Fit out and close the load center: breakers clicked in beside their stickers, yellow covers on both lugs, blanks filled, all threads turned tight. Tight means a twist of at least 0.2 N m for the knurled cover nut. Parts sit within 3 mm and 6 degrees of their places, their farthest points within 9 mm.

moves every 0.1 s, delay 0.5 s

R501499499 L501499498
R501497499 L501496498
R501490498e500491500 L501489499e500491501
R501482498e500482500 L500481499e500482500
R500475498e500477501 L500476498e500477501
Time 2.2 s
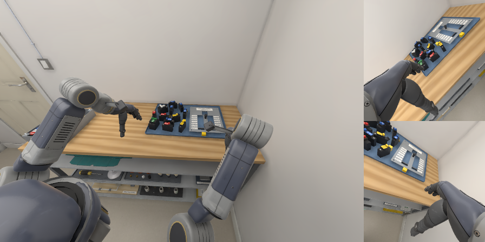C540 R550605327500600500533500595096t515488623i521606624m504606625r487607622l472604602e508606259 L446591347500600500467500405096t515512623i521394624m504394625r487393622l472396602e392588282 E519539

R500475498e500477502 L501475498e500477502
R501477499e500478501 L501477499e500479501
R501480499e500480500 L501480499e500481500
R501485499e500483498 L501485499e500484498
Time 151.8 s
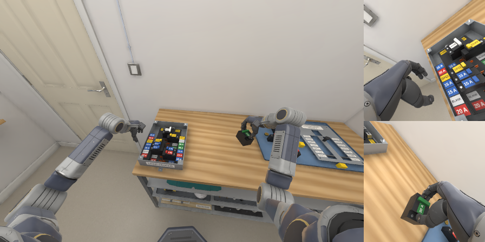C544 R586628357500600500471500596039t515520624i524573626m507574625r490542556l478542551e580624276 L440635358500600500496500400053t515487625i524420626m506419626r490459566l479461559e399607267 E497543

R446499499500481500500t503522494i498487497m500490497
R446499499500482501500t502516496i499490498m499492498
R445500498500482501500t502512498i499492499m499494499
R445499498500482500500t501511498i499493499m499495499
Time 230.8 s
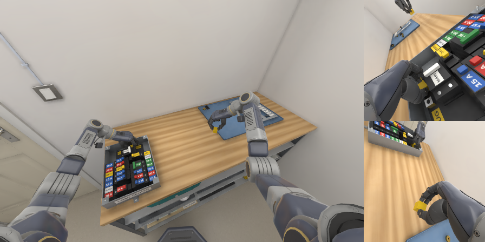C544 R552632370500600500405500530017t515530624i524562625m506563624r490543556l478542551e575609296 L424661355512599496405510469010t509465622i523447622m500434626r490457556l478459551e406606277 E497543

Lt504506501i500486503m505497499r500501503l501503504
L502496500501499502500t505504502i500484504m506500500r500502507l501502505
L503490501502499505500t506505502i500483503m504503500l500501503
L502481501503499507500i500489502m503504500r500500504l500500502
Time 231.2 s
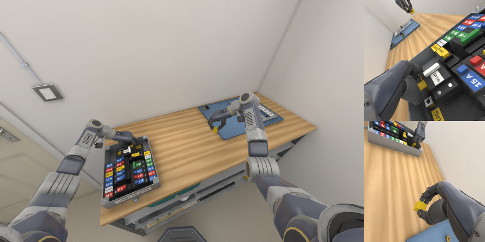C544 R552632370500600500405500530017t515530624i524562625m506563624r490543556l478542551e575610296 L424661355512599496406510468016t509468622i523445622m498431626r490457556l478459551e406606277 E497543

L501469499503499507500t501500501i500501500r500500502l500500502
L501462498502500506500i501506500r500500502
L501459498t499499500l501500502
L500463499l501500502
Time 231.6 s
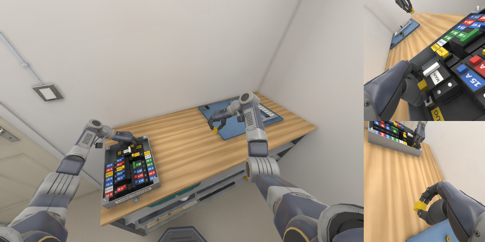C544 R552632370500600500405500530017t515530624i524562625m506563624r490543556l478542551e575610295 L424660355510599497406508468030t513474624i523430625m504428625r490459561l479461555e405607276 E497543

L500472499r500500501e494487505
L501482499
hold
hold
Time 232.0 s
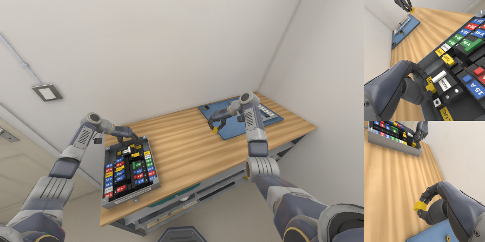C544 R552632370500600500404500530017t515530624i524562625m506563624r490543556l478542551e575610295 L424647355500600500405500468030t515475625i524429626m506431625r490460565l478461558e402604274 E497543

L500499499
hold
B500500501
B500503508
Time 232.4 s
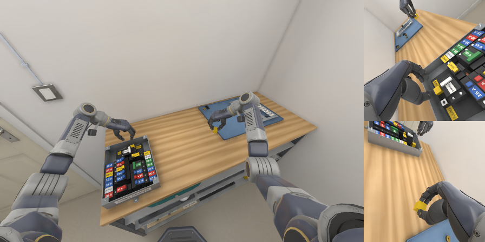C544 R552632370500600500405500530017t515530624i524562625m506563624r490543556l478542551e575610295 L424636355500600500405500468029t515475625i524431626m506431625r490460566l479461559e400601275 E497543

B500507520
B499511533
B499514545
B499517554
B499520562
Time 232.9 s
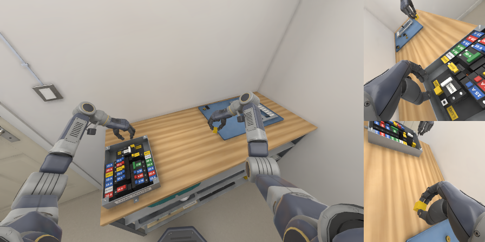C544 R552632370500600500405500530017t515530624i524562625m506563624r490543556l478542551e574610295 L424636355500600500405500468029t515475625i524431626m506431625r490459566l479461559e399601275 E497543

B498523569
B497524574
B497524576
B498524576
